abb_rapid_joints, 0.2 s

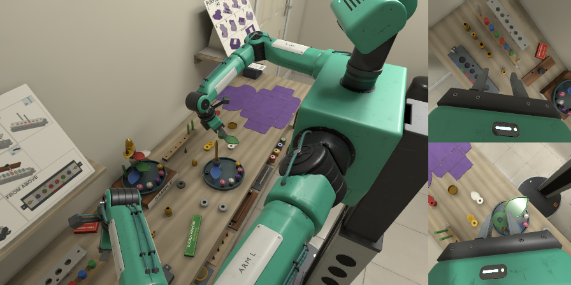R joints 87 20 -105 99 98 -102 24, 474 -105 238, -29 -41 -86, -82 57 1, 32. L joints 51 83 -64 117 55 -75 -100, 513 514 255, 33 28 -90, 65 -76 1, 51. Torso joints 782. Base. Camera 72 670 975, 37 -64 -67, -87 -49 0
T_ROB_R: MoveAbsJ [87.5,20.0,-105.2,99.4,97.6,-102.0,24.4], vmax, fine, tool0;
T_ROB_R: g_MoveTo 31.7;
T_ROB_L: MoveAbsJ [51.3,82.8,-64.1,117.3,54.8,-75.0,-99.7], vmax, fine, tool0;
T_ROB_L: g_MoveTo 50.7;
Set_torso [781.8];
Set_base [0.0,0.0,0.0];

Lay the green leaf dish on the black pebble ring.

T_ROB_R: MoveAbsJ [86.7,17.2,-104.9,95.5,97.4,-102.1,23.4], vmax, fine, tool0;
T_ROB_R: g_MoveTo 22.2;
Set_base [0.0,0.1,0.0];
